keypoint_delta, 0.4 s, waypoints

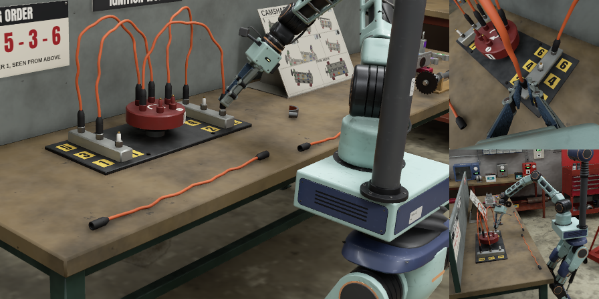R 37 569 1951, -60 79 -12, -20 0 98, 17. Base. Camera 659, 2 35 94, 100 -5 0

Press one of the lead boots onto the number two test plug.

R499517499498500517504500484 B500500500
